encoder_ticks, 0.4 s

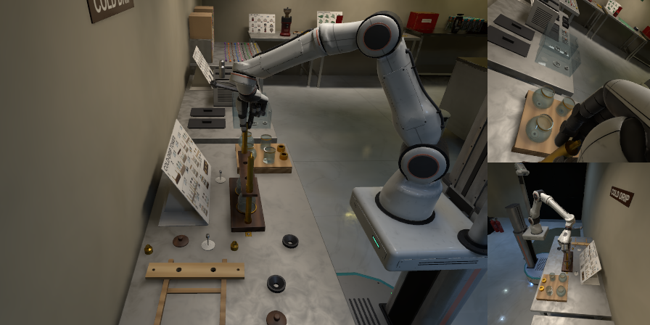R joints 31 26 92 -65 70 83, 528 -442 307, 2 -5 -100, -34 -94 4, 11, tips 22 50 177, 34 83 178, 8 83 178, -15 60 79, -31 59 72. Torso joints 553. Base. Camera 618 702 840, -7 -85 -53, -100 6 3
2404,2344,3099,1310,2846,2991,11,22,50,177,34,83,178,8,83,178,-15,60,79,-31,59,72,553,0,0,2048

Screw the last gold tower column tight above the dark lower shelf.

2399,2537,2794,1244,3307,3044,0,26,70,171,32,73,175,8,73,174,-14,60,79,-30,59,73,553,0,0,2048
